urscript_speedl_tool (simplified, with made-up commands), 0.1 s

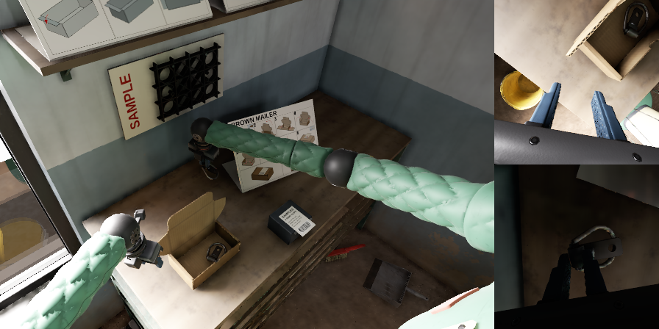R -108 921 950, -1 98 20, 89 10 -45, 17. L -214 864 472, 18 97 18, 96 -13 -26, 41. Base. Camera 1026, 5 69 72, 100 -7 0

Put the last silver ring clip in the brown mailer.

right: speedl(in_tool([-0.104, 0.199, -0.054, 0.00, 0.00, 0.00]), a=5)
right: rq_move(255)
left: speedl(in_tool([-0.003, -0.010, 0.004, 0.00, 0.00, 0.00]), a=5)
left: rq_move(160)
set_base([-0.001, -0.001, -0.01])
